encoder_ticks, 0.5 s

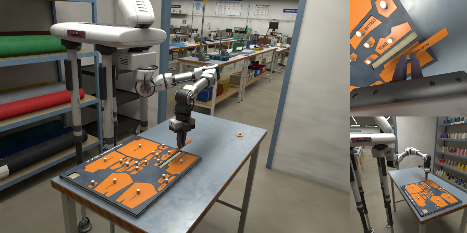R joints -38 104 89 128 78 82 -64, 577 -169 80, 0 0 -100, 42 91 0, 11. Torso joints 598. Base. Camera 1100 -1130 622, -47 81 -35, 85 52 6
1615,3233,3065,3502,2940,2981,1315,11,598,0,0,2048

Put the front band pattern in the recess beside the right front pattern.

1722,3206,3120,3491,2992,2952,1223,0,599,0,0,2048
